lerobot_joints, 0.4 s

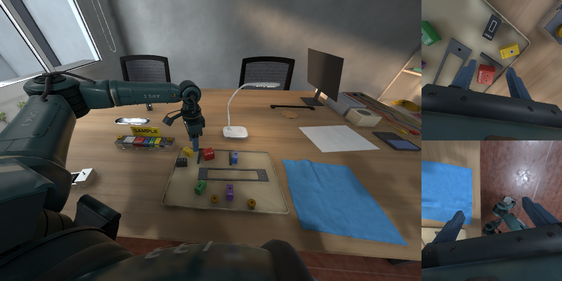R joints 133 85 -111 116 -77 107 -94, 340 -402 976, 1 0 -100, -81 -59 -1, 110. L joints 100 53 -105 99 -85 84 -2, 471 272 851, -1 1 -100, 73 68 0, 58. Torso joints 289. Base. Head 24 40. Camera 107 34 1226, 70 31 -64, 41 -91 0
{"right_j1.pos": 132.8, "right_j2.pos": 85.3, "right_j3.pos": -111.3, "right_j4.pos": 115.8, "right_j5.pos": -77.3, "right_j6.pos": 107.4, "right_j7.pos": -94.3, "right_grip.pos": 100, "left_j1.pos": 100.4, "left_j2.pos": 53.3, "left_j3.pos": -104.8, "left_j4.pos": 99.4, "left_j5.pos": -84.8, "left_j6.pos": 83.5, "left_j7.pos": -1.9, "left_grip.pos": 53, "t1.pos": 289.0, "forward.pos": 0.0, "left.pos": 0.0, "turn_left.pos": 0.0, "pan.pos": 23.9, "tilt.pos": 40.1}

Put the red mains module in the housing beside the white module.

{"right_j1.pos": 132.8, "right_j2.pos": 85.4, "right_j3.pos": -111.3, "right_j4.pos": 115.9, "right_j5.pos": -77.3, "right_j6.pos": 107.3, "right_j7.pos": -94.3, "right_grip.pos": 100, "left_j1.pos": 97.1, "left_j2.pos": 42.5, "left_j3.pos": -105.7, "left_j4.pos": 90.4, "left_j5.pos": -84.9, "left_j6.pos": 79.8, "left_j7.pos": 0.2, "left_grip.pos": 53, "t1.pos": 289.6, "forward.pos": 0.0, "left.pos": 0.0, "turn_left.pos": 0.0, "pan.pos": 23.8, "tilt.pos": 40.1}
